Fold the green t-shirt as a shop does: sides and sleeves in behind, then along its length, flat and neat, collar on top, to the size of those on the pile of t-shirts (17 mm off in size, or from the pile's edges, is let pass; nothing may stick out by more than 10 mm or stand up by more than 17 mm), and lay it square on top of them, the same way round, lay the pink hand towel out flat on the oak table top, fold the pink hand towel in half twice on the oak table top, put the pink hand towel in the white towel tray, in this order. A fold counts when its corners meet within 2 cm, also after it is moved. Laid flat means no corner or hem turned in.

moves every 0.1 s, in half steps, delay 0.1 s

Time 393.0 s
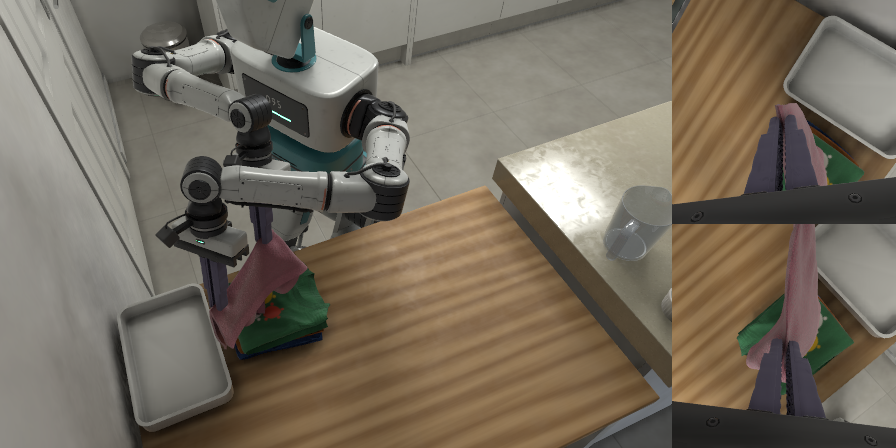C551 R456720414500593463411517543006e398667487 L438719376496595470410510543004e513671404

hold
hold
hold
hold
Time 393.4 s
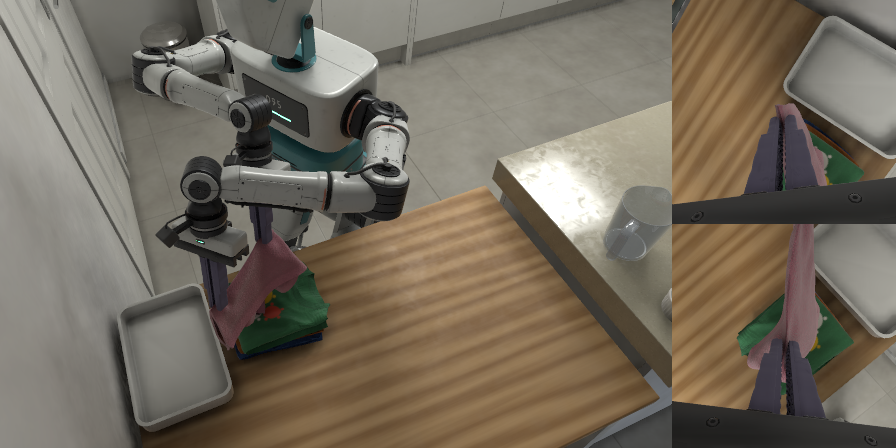C551 R456720415500593463411517543006e398667487 L438719376496595470410510543004e513671404

hold
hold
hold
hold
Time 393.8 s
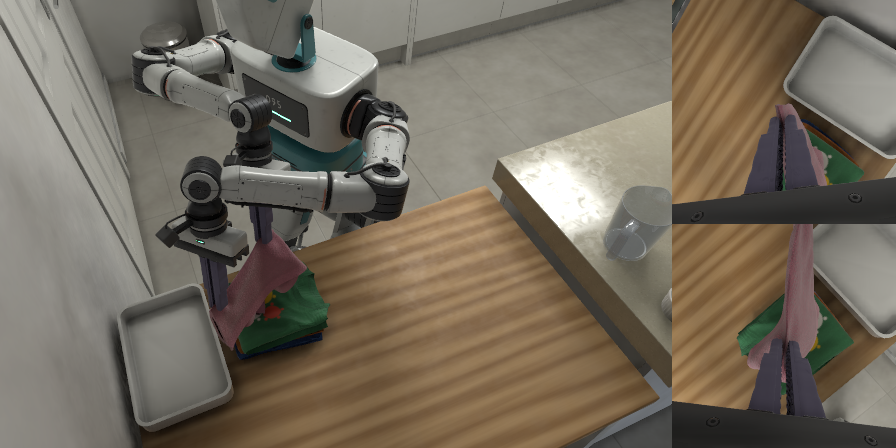C551 R456720415500593463411517543006e398667487 L438719376496595470410510543004e513671404

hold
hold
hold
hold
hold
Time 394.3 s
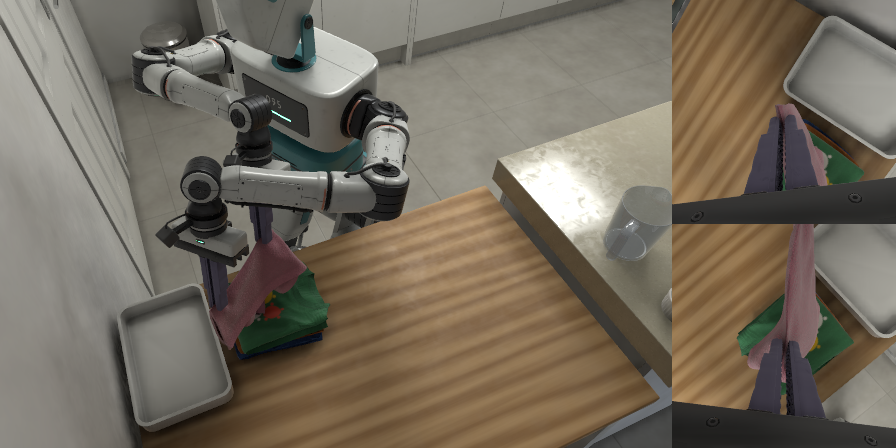C551 R456720415500593463411517543006e398667487 L438719376496595470410510543004e513671404

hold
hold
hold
Re498514494
Re497528490
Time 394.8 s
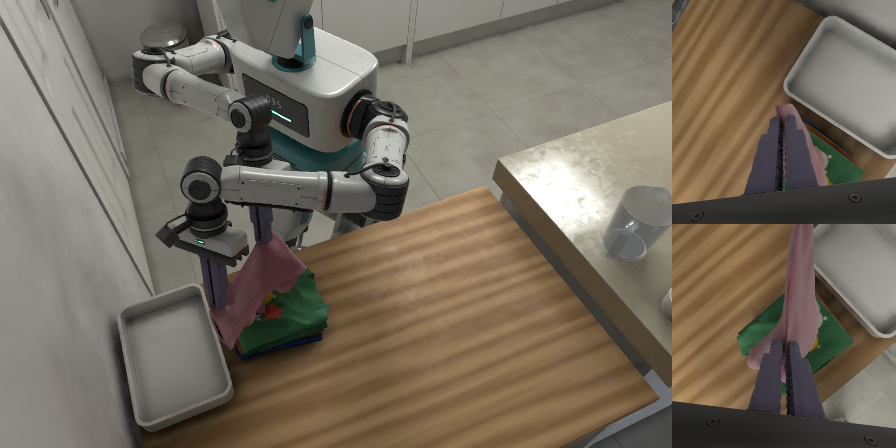C551 R456720415500593463411517543006e398667487 L438719376496595470410510543004e513671404

Re498530488 L500500500
R500492500497500503500 L500492500497500503500
R500480500494500505500 L500480500494500505500
R500466500491502508500 L500466500491500508500
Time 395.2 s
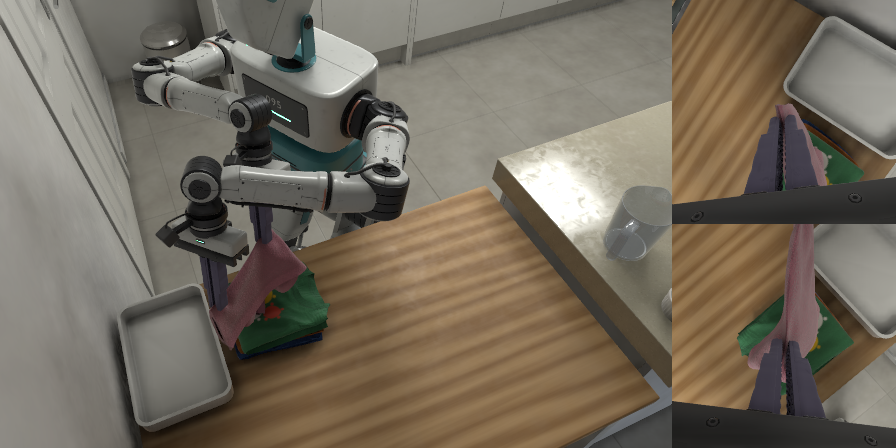C551 R456719414500593462411517542006e397672485 L438719376496595469410510543004e514671404

R500456500488502510500 L500456500488502510500
R500448500486500511500 L500450500486502511500
R501446502484500513500 L500446500484500513500
R501444502483500514500 L500444500484500513500
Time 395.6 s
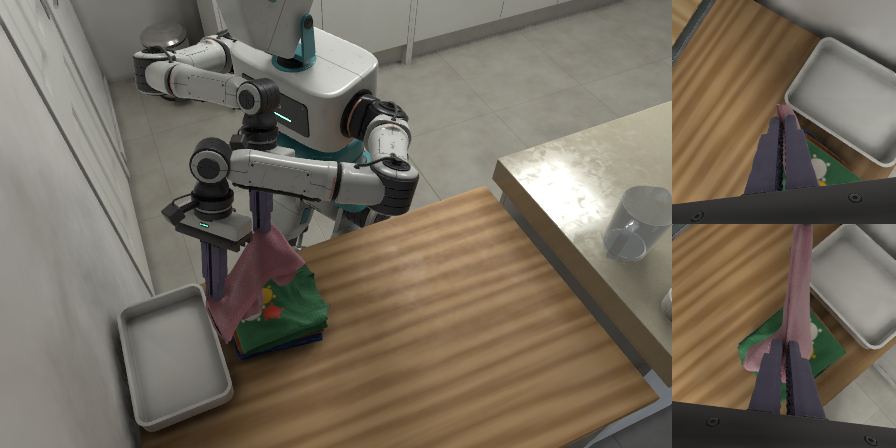C551 R456709414493588453410514541006e400664488 L438709376488591460410507543004e519668405

R500444500483500514500 L500444500483500514500
R500444500484500513500 L500444500483500514500
R500444500484500513500 L499444498484500513500
R500446500484500513500 L499448498484500513500
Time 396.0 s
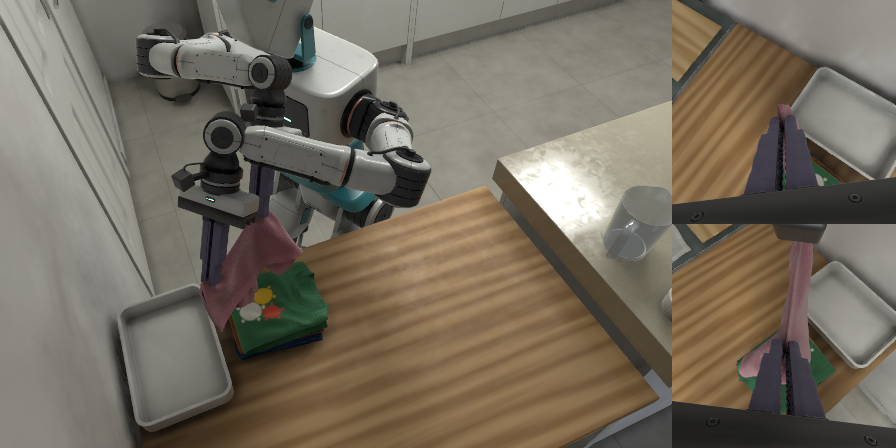C551 R456698414485582444409511539006e402658490 L438698376480584450409504542004e522665406

R500450503486500511500 L500452500486500511500
R501460502489500509490 L500462500489500509500
R500472500492502506500 L499472498491500508500
R500486500497502505500 L499486498
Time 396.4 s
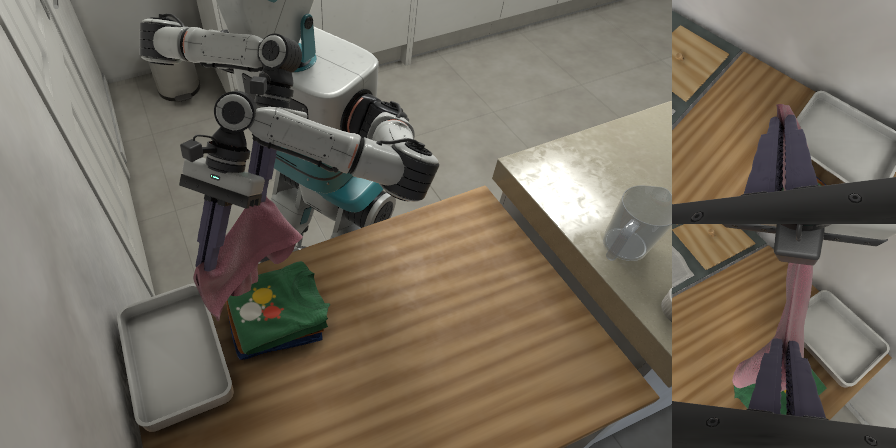C551 R456688415479574436408507538006e405653493 L438687376474577442409501542004e525663408

hold
hold
hold
hold
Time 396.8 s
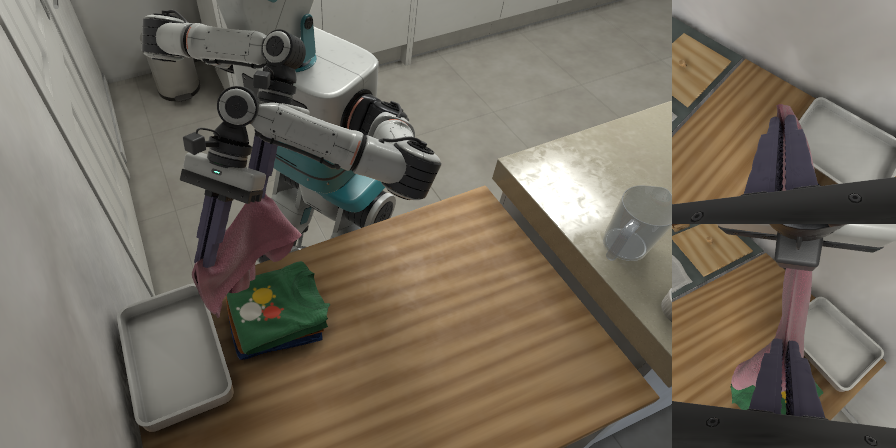C551 R456686414477572435408506539005e406651493 L438686376473575440409500542004e525663408

hold
hold
hold
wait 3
B497500507
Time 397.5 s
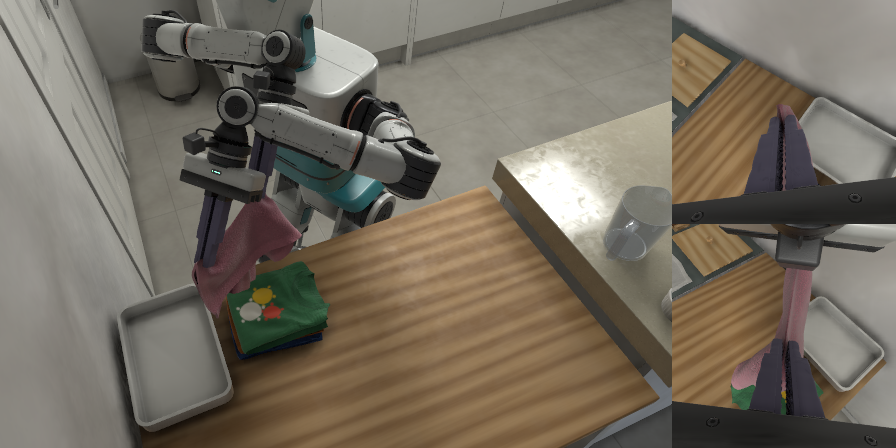C551 R456686414477572435408506539005e406652493 L438686376473575440409500542004e525663408

B491500519
L504498499 B484500534
L506498501500500503500 B477499547
R507498503498498501500 L504498499 B472498558
